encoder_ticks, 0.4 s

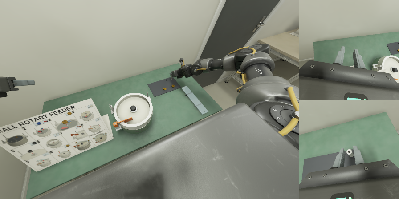R joints 79 58 -118 83 -9 -20 -72, 657 -486 874, 72 0 -70, 0 -100 0, 27. L joints 118 64 -108 119 -51 -11 -59, 589 329 1168, 67 -28 -68, -39 -92 0, 27. Torso joints 792. Base. Camera 115 -28 1476, 51 -22 -83, -40 -92 0
2944,2711,705,2997,1947,1826,1225,27,3391,2775,816,3405,1472,1918,1382,27,792,0,0,2048

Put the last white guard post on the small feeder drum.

2944,2711,705,2997,1948,1825,1225,0,3391,2775,816,3405,1472,1918,1382,27,792,0,0,2048
